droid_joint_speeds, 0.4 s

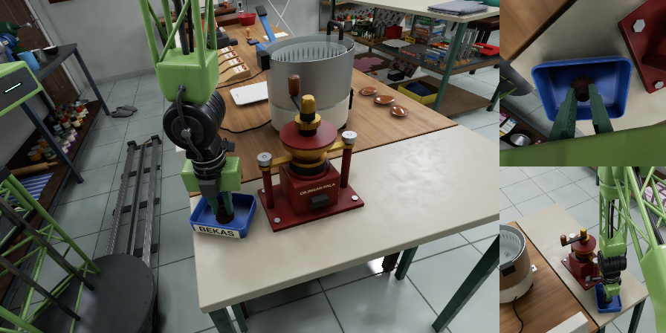R joints 8 61 126 0 -7 88, 669 -81 20, 0 0 -100, 99 -11 0, 21. Torso joints 875. Base. Camera 788 -480 461, -8 78 -62, 99 0 -13

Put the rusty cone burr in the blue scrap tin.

[0.00, 0.00, 0.00, 0.01, 0.00, -0.01, 0.66, 0.000, 0.000, 0.000, 0.000]
